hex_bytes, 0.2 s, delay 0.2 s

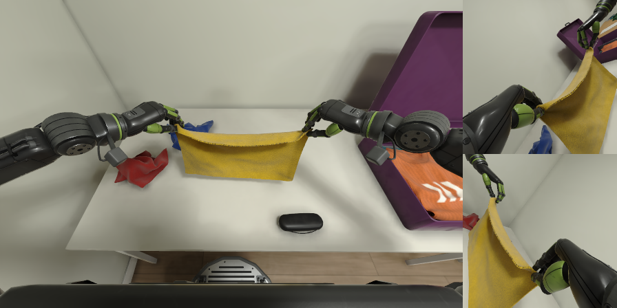R 219 350 365, -32 87 38, -59 -50 63, 0, tips 17 32 124, 21 49 125, 3 46 125, -12 47 121, -28 49 109. L -163 351 359, 33 87 36, -57 49 -66, 0, tips 17 -57 121, 21 -70 127, 4 -61 123, -13 -60 122, -27 -62 109. Base. Head 0 52. Camera 675, 0 79 62, 100 0 0

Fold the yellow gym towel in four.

800800800800800800FFF800800800800800800800800800800800800800800800800800800800800800FFF800800800800800800800800800800800800800800800800800800800800
